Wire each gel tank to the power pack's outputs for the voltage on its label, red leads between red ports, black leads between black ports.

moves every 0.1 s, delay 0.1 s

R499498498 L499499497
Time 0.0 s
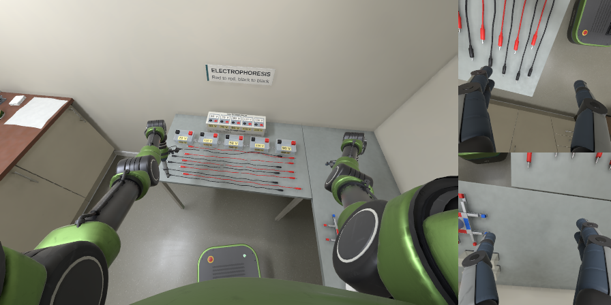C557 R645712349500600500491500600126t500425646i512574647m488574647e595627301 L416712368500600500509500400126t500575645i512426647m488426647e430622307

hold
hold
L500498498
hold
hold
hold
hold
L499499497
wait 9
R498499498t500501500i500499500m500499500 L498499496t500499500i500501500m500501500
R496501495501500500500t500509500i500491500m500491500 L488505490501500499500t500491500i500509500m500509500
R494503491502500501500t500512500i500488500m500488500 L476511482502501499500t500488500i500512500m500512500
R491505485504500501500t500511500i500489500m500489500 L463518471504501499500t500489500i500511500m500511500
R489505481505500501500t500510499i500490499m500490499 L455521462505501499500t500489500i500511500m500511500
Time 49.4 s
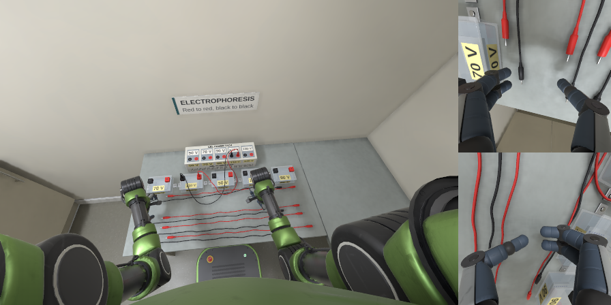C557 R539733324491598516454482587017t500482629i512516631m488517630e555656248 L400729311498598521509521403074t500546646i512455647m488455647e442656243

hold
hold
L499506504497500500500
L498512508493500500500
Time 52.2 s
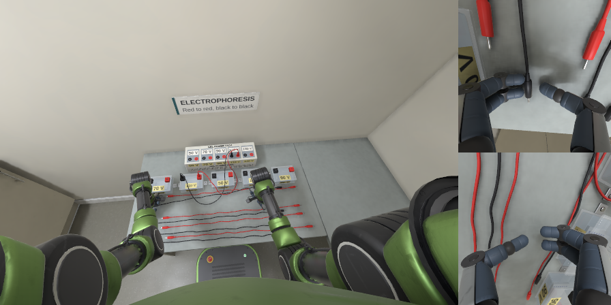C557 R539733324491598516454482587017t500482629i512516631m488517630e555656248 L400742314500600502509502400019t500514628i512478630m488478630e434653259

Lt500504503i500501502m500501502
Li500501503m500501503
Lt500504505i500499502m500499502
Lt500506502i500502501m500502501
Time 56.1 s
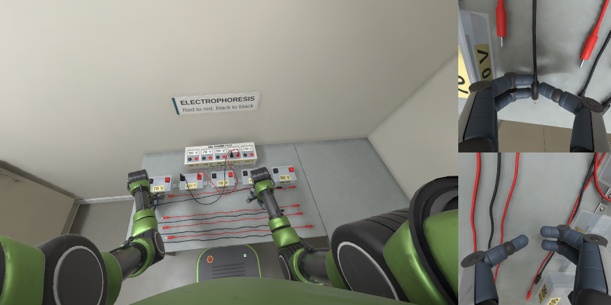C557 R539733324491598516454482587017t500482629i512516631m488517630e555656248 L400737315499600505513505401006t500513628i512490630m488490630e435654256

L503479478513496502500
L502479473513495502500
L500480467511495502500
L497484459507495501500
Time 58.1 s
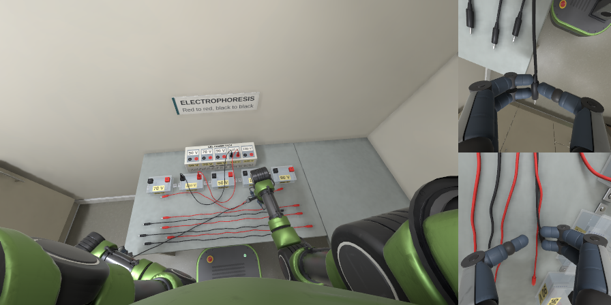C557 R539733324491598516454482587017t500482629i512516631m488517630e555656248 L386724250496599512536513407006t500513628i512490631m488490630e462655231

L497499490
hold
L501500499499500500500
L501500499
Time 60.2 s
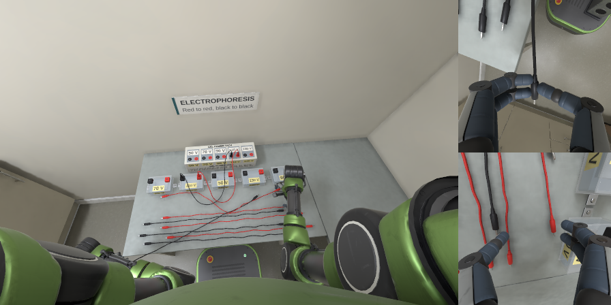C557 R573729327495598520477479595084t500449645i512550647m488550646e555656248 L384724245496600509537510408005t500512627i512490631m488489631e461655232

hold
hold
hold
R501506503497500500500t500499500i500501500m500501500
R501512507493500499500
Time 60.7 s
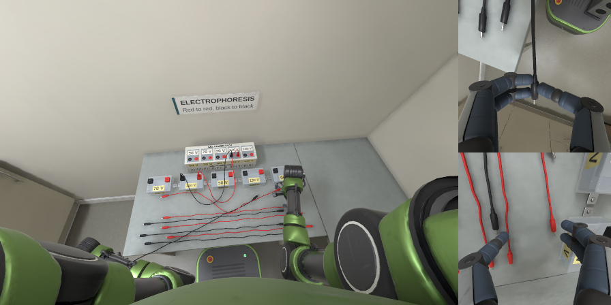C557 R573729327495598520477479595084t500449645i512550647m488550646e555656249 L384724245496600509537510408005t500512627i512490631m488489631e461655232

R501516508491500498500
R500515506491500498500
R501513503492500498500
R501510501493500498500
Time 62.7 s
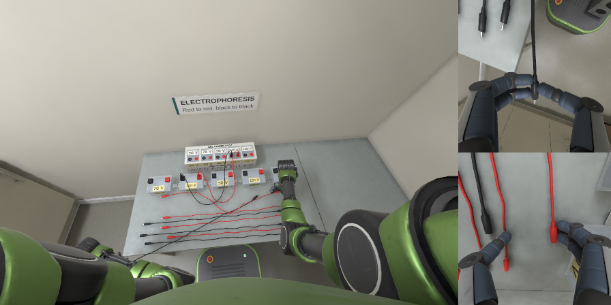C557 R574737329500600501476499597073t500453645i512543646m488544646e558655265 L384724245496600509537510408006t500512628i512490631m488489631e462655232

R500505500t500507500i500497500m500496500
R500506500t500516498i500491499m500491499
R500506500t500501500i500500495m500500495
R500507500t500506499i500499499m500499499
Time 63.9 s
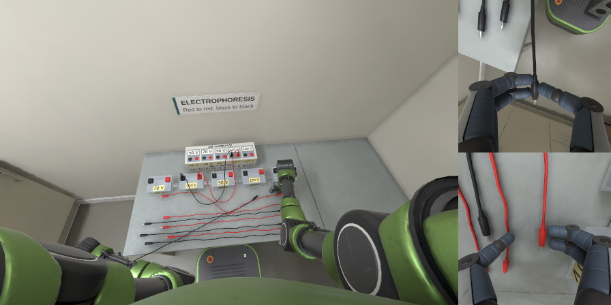C557 R574739330500600499477501597051t500459640i512527631m488527631e558654268 L384724245496600509537510408006t500512628i512490631m488489631e462655233

Rt500518494i500493497m500493497
Rt500508490i500495500m500495500
Rt500499501m500496501
Ri500497502m500497502
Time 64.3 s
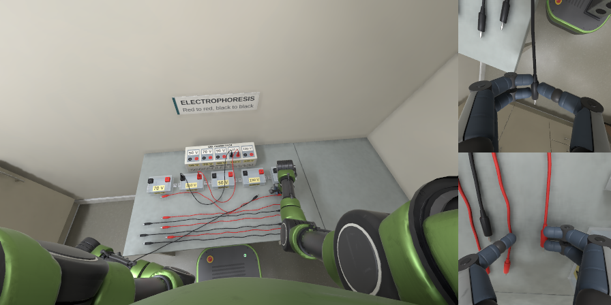C557 R574740329500600499476501597037t500465636i512519629m488519629e558654268 L384724245496599509537510408006t500512628i512490631m488489631e462655233

Rt500505498i500499501m500500502
Rt500516492i500494497m500495498
R501508498t500525486i500489494m500489494 L501499500
Rt500522486i500489494m500489495
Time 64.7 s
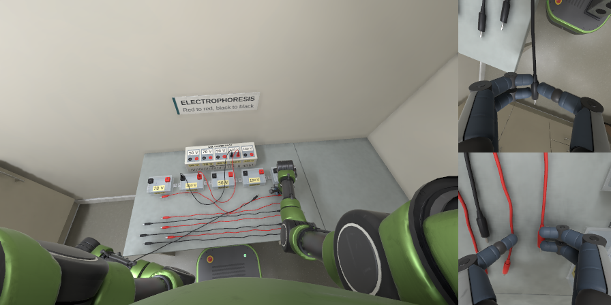C557 R574740330500600501476499597028t500468633i512514629m488514628e558654266 L384724245496600509537510408006t500512628i512490631m488489631e462655233

Rt500516488i500486496m500487497
Rt500508495i500489499m500490500
Rt500495509i500512508m500512508
Ri500519509m500519510
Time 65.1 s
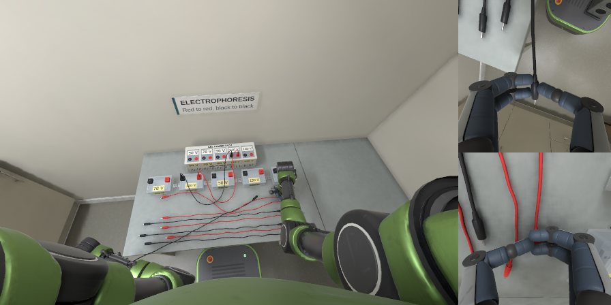C557 R573741329499600502476498597000t500491619i512500623m488499622e558654266 L384724245496600509537510408006t500512628i512490631m488489631e461655232

Ri500523509m500518508
Ri500519508m500514507
Ri500515506m500511506
Ri500506503m500510507
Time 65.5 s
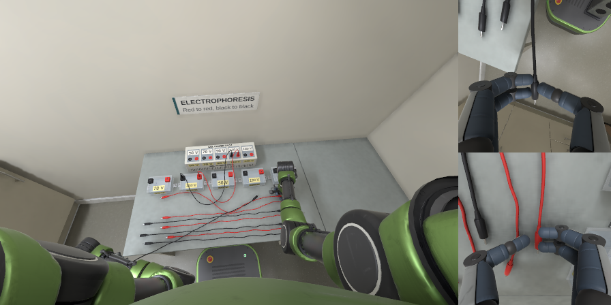C557 R574740330500600502476498597013t500484629i512517631m488512627e558654266 L384724245496600509537510408006t500512628i512490631m488489631e462655233

Ri500495499m500510508
Ri500491497
Rm500501503
Rm500496499
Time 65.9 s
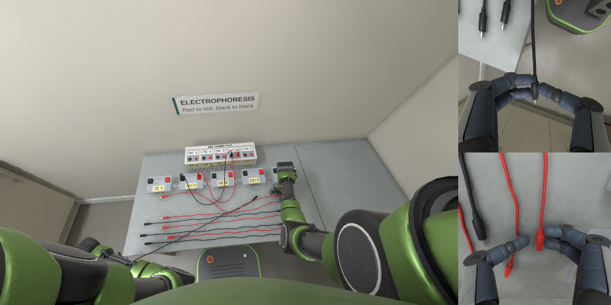C557 R573742329499600502476498597019t500484630i512520632m488521633e558654265 L384724245496600509537510408006t500512628i512490631m488489631e461655232

Rm500495498
Rm500495498
hold
R500500502500503500500
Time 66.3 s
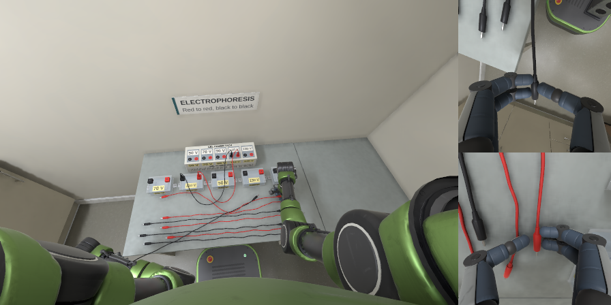C557 R573742329499600502476498597014t500484629i512516631m488517631e558654265 L384724245496600509537510408006t500512628i512490631m488489631e461655232

R499501505500507500500
R499503506500508500500t500499500
R500507504
R500508502
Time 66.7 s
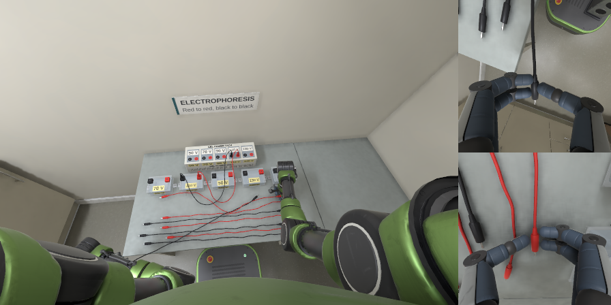C557 R573742331500600502482498598014t500484629i512515631m488515631e558654268 L384724245496600509537510408006t500512628i512490631m488489631e461655232

R500508500i500499500m500499499
R500507500t500502502i500495500m500495500
hold
Rt500502502
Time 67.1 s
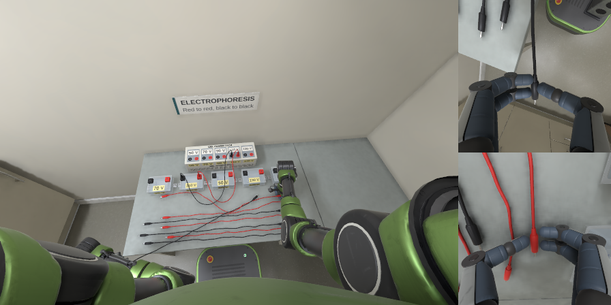C557 R574742332500600502484498599012t500485627i512514630m488514630e559654270 L384724245496599509537510408006t500512628i512490631m488489631e462655233

Rt500497503i500496501m500500501
Rt500498502i500500501
Rt500500501i500499499m500499499
Rt500503500i500498499m500497499 Lt500496497i500503499m500504497
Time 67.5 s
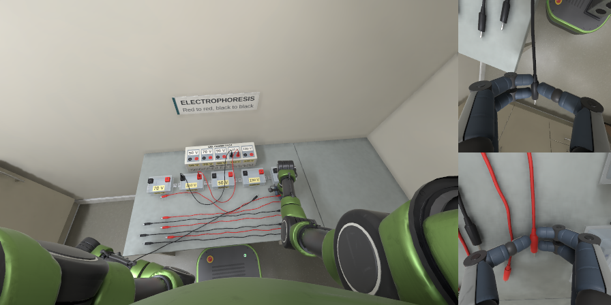C557 R574742332500600502484498599007t500486627i512510630m488511630e559654269 L384724245496600509537510408006t500512628i512490631m488489631e462655233

hold
R500503499501500500500t500502500
R500498499502500500500
R500493499503500500500
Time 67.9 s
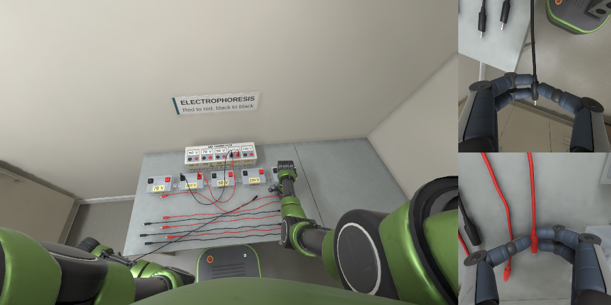C557 R573743332500600502484498599006t500487627i512510629m488511629e559654269 L384724245496600509537510408005t500512627i512490631m488490630e462655233

R500488499503500501500
R500485498503500501500t500503500
R500485498503500501500t500503499
R500489498i500497499
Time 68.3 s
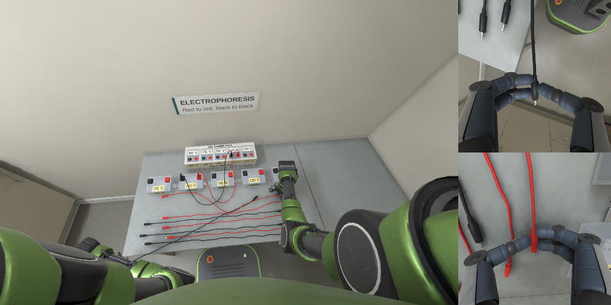C557 R573739331499600505484495599007t500487628i512510630m488510630e558655265 L384724245496600509537510408005t500512627i512490631m488489630e461655232

Rt500503499m500497499
hold
hold
Rt500504498
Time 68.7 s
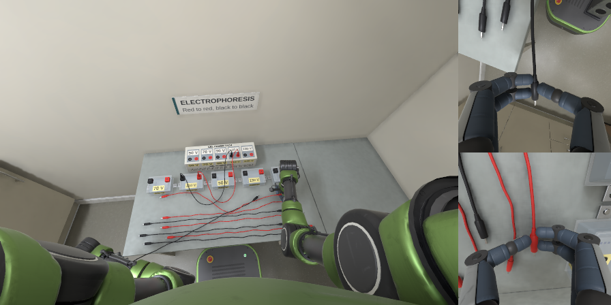C557 R573737331499600507484493598006t500487628i512510630m488510630e558655263 L384724245496600509537510408005t500512627i512490631m488489630e461655232

hold
hold
R499493499504499500500
R497486499507498501500
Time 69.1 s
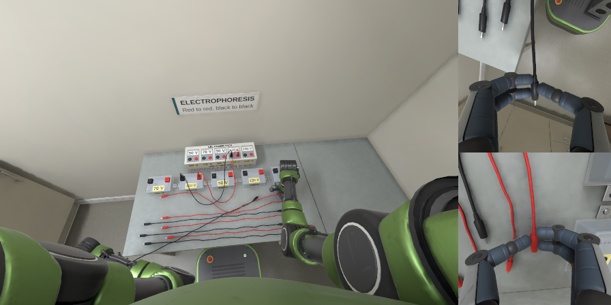C557 R573737331499600507484493598006t500487628i512510630m488510630e558655263 L384724245496600509537510408005t500512627i512490631m488489630e461655232

R496480499510497502500
R495478499511496502500
R494478500511496502500
R493477502511495502500
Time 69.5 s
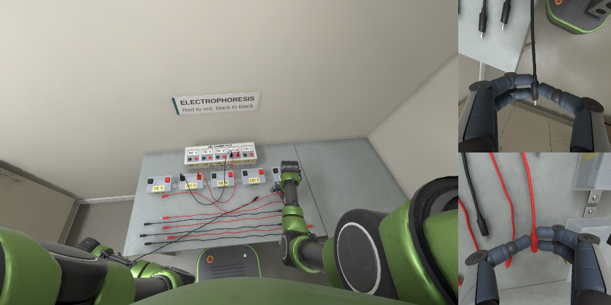C557 R572731331497599516481483597006t500487628i512510630m488510630e556656256 L384724245496600509537510408005t500512627i512490631m488489630e461655232

R490477505510494503500
R488476508510492503500
R484476512508490503500
R481477515507488503500
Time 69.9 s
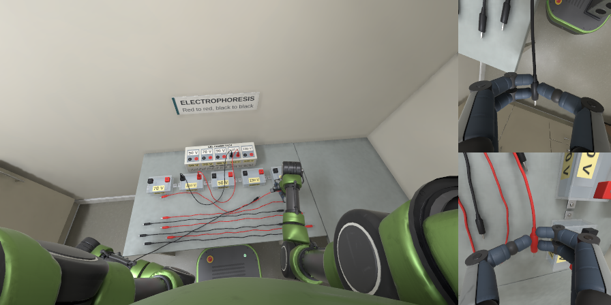C557 R569724333492596528476471593006t500487628i512510630m488510630e555656249 L384724245496600509537510408005t500512627i512490631m488489630e461655232

R478477517506487503500
R477478518506487503500 Lt500497499i500504498m500504498
R477478519506487502500
R477478519506487502500
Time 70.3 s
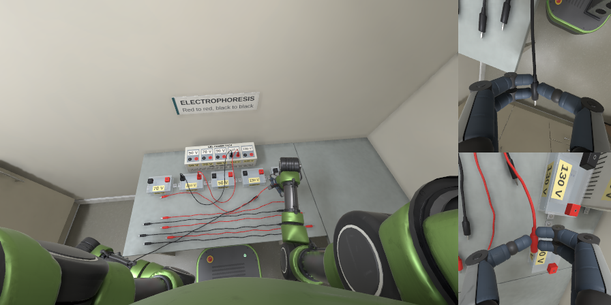C557 R562716339485593533464464586006t500487628i512510630m488510630e555656250 L384724245496600509537510408005t500512627i512490631m488489630e461655232

R479480517505488502500
R482483514504489502500
R489489508
R495494504
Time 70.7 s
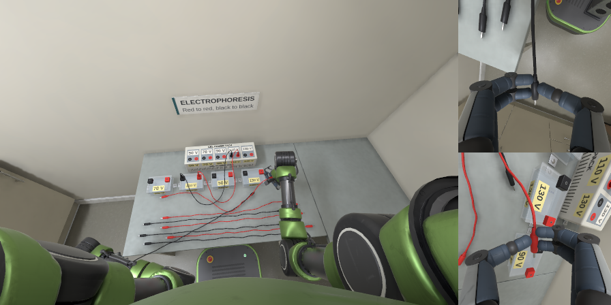C557 R554709345478591536453458577006t500487628i512510630m488510630e555656253 L384724245496600509537510408005t500512628i512490631m488490630e461655232

R499498500501499501500
hold
hold
hold
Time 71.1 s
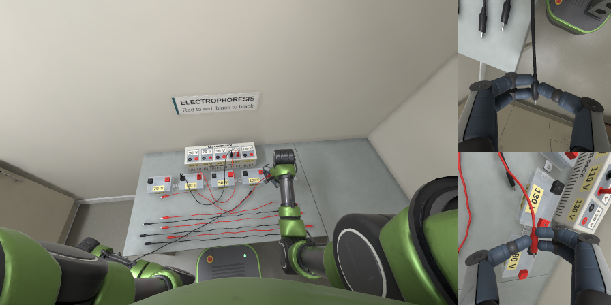C557 R553708346476590537451456575006t500487628i512510630m488510630e555656253 L384724245496600509537510408005t500512628i512490631m488490630e461655232

hold
R509504496498502499500 L497500498
R518510492496505498500 L495500496
R526515489495507497500 L493499495
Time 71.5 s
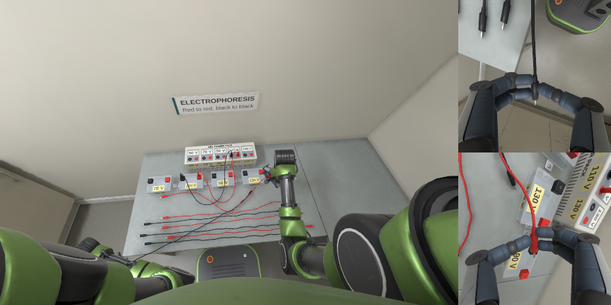C557 R554708346477590536451457576006t500487628i512510630m488510630e555656253 L384724245496600509537510408005t500512628i512490631m488490630e461655232

R529517488495507497500 L493499495
R530517488495507497500 L493499495
R530517488495507497500 L493500495
R529516488494507497500 L493500495
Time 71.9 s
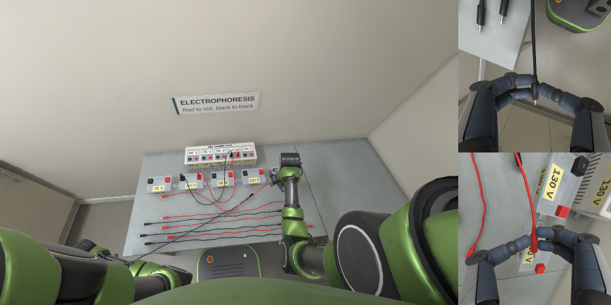C557 R564714342483593532456463582006t500487628i512510630m488510630e556656253 L381724243496600509537510408005t500512628i512490631m488490630e460655233

R529517488494507497500 L492500495t500496498m500503499
R529517489494507497500 L492499495
R529517490494507497500 L492499495
R528516492493507497500 L493499495
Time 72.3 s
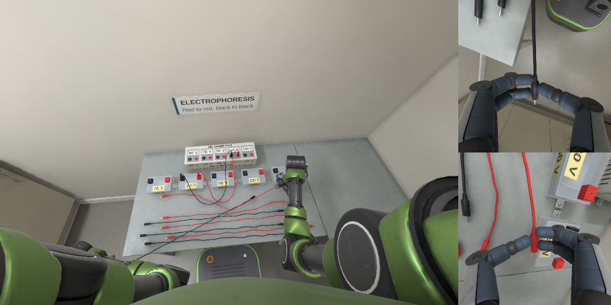C557 R574721338488596527462471588006t500487628i512510630m488510631e556656254 L379724242496600509537510408005t500512628i512490631m488489631e458655234

R528516492493507497500 L493500495
R527516493493506497500 L493500495
R528517492493506497500 L493500495
R528517493493506498500
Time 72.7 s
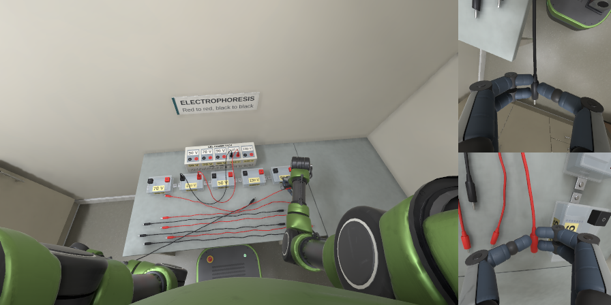C557 R583726336493598520469479593006t500487628i512510630m488510631e558656258 L376724241496600509537510408005t500512628i512490631m488489631e455656235

R528517492493507498500t500504497i500498499 Lt500497499i500503498
R526515493494506498500 Lt500498499m500502499
R523513494495505497500
R515508496496504498500
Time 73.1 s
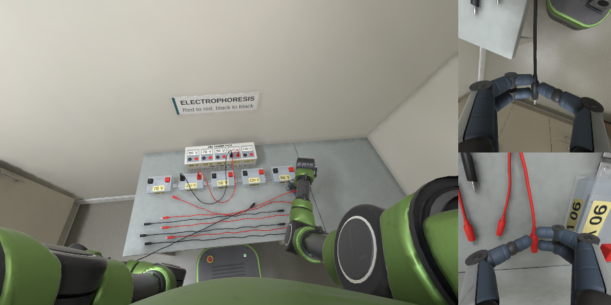C557 R592732333496599512475487596005t500488627i512510630m488511631e561655264 L375724240496600509537510408006t500512628i512490631m488489631e455656235

R508504498 Li500502499
hold
hold
hold
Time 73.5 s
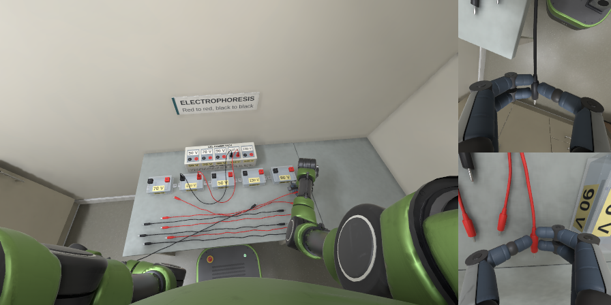C557 R595734333498600509478490597005t500488627i512510630m488511631e563654267 L375724240496600509537510408006t500513628i512490631m488489631e454656235

hold
hold
hold
hold
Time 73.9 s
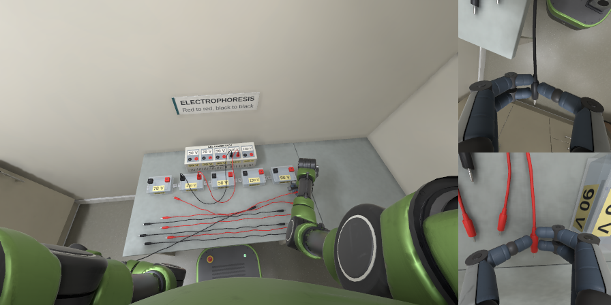C557 R595734333498600509478490597005t500488627i512510630m488511631e563654267 L375724240496600509537510408006t500513628i512490631m488489631e455656235

hold
Rt500503499i500498500m500496498
R499495498502499501500
R497486498506497502500
R496477497509496503500
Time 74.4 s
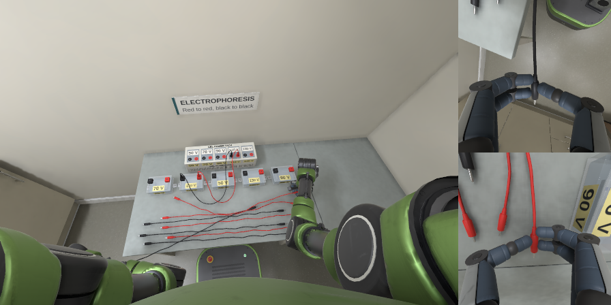C557 R595734333498599510477490597005t500488627i512510631m488511631e563654267 L375724240496600509537510408006t500513628i512490631m488489631e455656235

R494470496512495503500
R493467495513495503500
R491466495513494504500
R490465496513494504500i500497498m500496498
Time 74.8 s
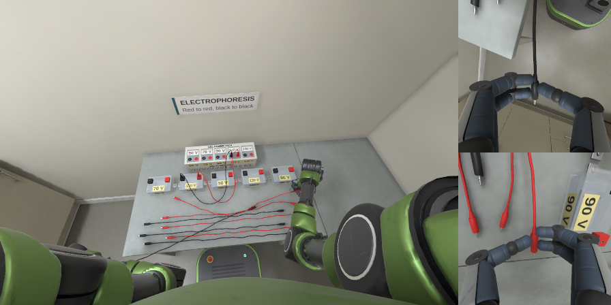C557 R593725332493597522473477594005t500488627i512510631m488510631e559656258 L375724240496600509537510408006t500513628i512490631m488489631e454656235

R487464496514494505500
R484461496515494505500
R480459495515493506500t500502500i500497498m500497499
R477458494515493506500
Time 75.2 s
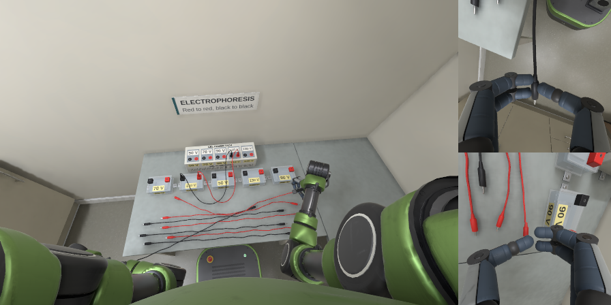C557 R589713332486592536468461587000t500490626i512508630m488507629e555656248 L375724240496600509537510408006t500513628i512490631m488489631e454656235

R476458494515493507500t500501503i500497501m500497501
R477460494514493507500t500501503m500498502
R480465495512494506500t500502503i500498502
R485474496509495504500t500502501i500501501m500501501
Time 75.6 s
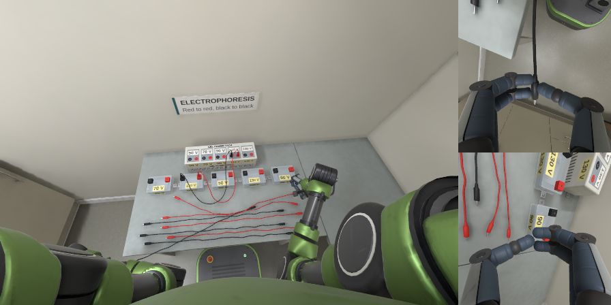C557 R581698330477583550465445576000t500491628i512505630m488505630e551656239 L375724240496600509537510408006t500513628i512490631m488489631e455656235

Rt500502499i500498499m500498499
R497494499t500504497i500496498m500496498
Rt500504497
hold
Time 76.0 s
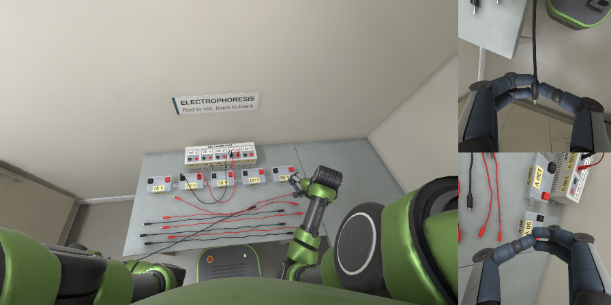C557 R577692330472578555464438570000t500494629i512504630m488504630e549655236 L375724240496600509537510408006t500513628i512490631m488489631e455656235

R499500499t500501499i500499499m500499499
R490505497499500499500t500498500i500502500m500502500
R478511494497501499500t500492501i500509501m500510501
R463518490494502498500t500488501i500514501m500514501
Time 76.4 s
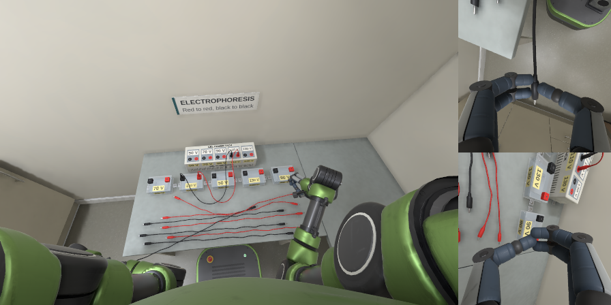C557 R576692330472579555464438570000t500494628i512503630m488503630e549655235 L375724240496600509537510408006t500513628i512490631m488489631e454656235

R453524487493502497500t500488501i500514501m500514501
R447527485492502496500m500509500
R445528485492502496500
R445528485492502497500t500499500
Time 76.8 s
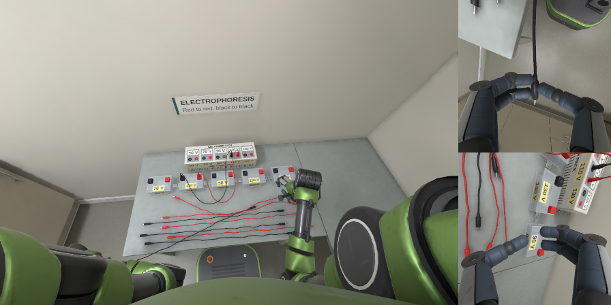C557 R562699326476583550463445575018t500481629i512517631m488517631e551654228 L375724240496600509537510408006t500513628i512490631m488489631e455656235

R445528484492502497500
R445528484492502497500
R447527485492502497500
R454523487493502498500
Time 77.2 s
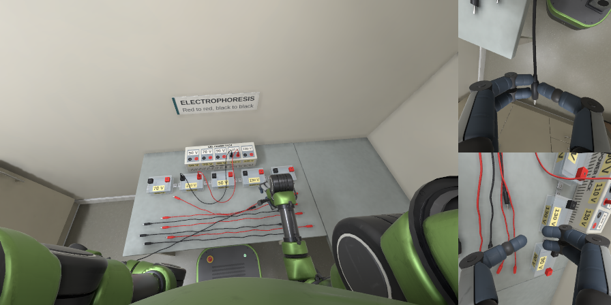C557 R543709321481589542463454581021t500480629i512519631m488519630e558654226 L375724240496600509537510408006t500513628i512490631m488489631e455656235

R463518489494501499500
R477511493
R489505496498500500500
hold
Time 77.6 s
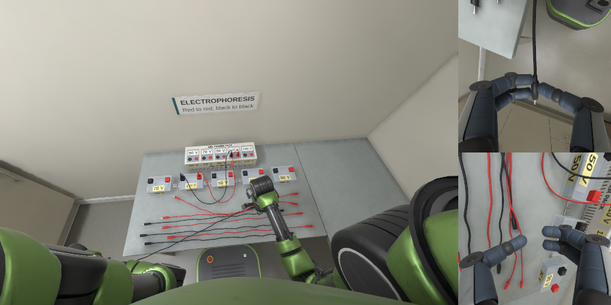C557 R530716317485592536464461584021t500480629i512519631m488519630e561655230 L375724240496600509537510408006t500513628i512490631m488489631e455656235

hold
hold
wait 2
R509507503498502499500t500501500i500499500
R519515506495503498500t500503499i500498499m500498499
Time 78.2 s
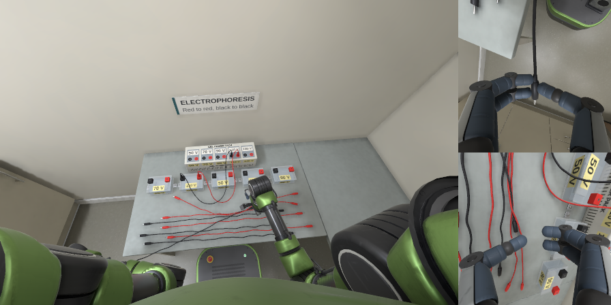C557 R529716317485592535464461585021t500480629i512519631m488519630e561655231 L375724240496600509537510408006t500513628i512490631m488489631e455656235

R527522509492504497500t500503500i500496500m500497500
R531524510491504497500t500501499i500499499m500499499
R532525510491505497500t500503498i500497499m500497499
R532525510491505496500t500501500i500499500m500500501
